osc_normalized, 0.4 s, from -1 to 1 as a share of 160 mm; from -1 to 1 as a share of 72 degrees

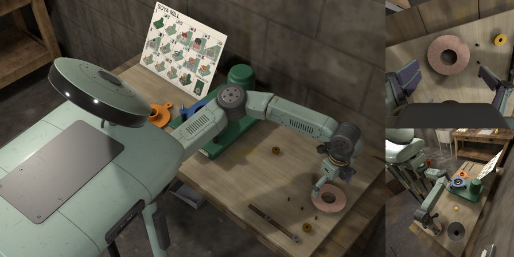R 613 -442 93, -1 1 -100, -93 37 1, 120. Base. Camera -303 -647 1285, 53 45 -72, 61 -79 -5

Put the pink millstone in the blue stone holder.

[0.004, -0.032, -0.088, 0.000, 0.000, 0.000, -1.00, 0.000, 0.000, 0.000]
